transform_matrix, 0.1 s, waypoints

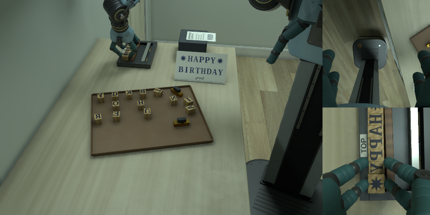R 94 -713 47, -40 -15 -90, -34 94 0, 19, tips 19 -18 131, 19 18 131, -19 19 131, -19 -19 131. L 404 -80 326, 0 0 -100, 0 -100 0, 112, tips 19 66 131, 19 -66 131, -19 -66 131, -19 66 131. Base. Camera 1010 -82 629, -70 -37 -61, -47 88 1
right matrix: -0.852 -0.338 -0.400 0.094 -0.305 0.941 -0.146 -0.713 0.425 -0.002 -0.905 0.047; gripper: 0.019; thumb: 0.019 -0.018 0.131; index: 0.019 0.018 0.131; middle: -0.019 0.019 0.131; ring: -0.019 -0.019 0.131
left matrix: 1.000 0.000 -0.002 0.404 0.000 -1.000 0.002 -0.080 -0.002 -0.002 -1.000 0.326; gripper: 0.112; thumb: 0.019 0.066 0.131; index: 0.019 -0.066 0.131; middle: -0.019 -0.066 0.131; ring: -0.019 0.066 0.131
base: 0.000 0.000 0.000

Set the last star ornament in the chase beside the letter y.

right matrix: -0.849 -0.347 -0.399 0.094 -0.314 0.938 -0.150 -0.713 0.426 -0.002 -0.905 0.047; gripper: 0.034; thumb: 0.019 -0.025 0.131; index: 0.019 0.025 0.131; middle: -0.019 0.018 0.129; ring: -0.019 -0.018 0.130
left matrix: 1.000 0.000 -0.001 0.404 0.000 -1.000 0.001 -0.080 -0.001 -0.001 -1.000 0.326
base: 0.000 -0.001 0.001
